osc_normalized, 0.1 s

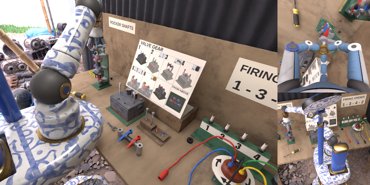R 470 426 271, 1 1 -100, 100 1 1, 22, tips 0 -20 131, 17 9 131, -16 9 131. Base. Camera -40 -470 609, 61 58 -54, 72 -69 7

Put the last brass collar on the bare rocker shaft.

[0.003, -0.005, -0.041, 0.000, 0.000, 0.000, 0.89, 0.000, 0.000, 0.000, 0.000, 0.000, 0.000, 0.000, 0.000, 0.000, 0.000, 0.000, 0.000]
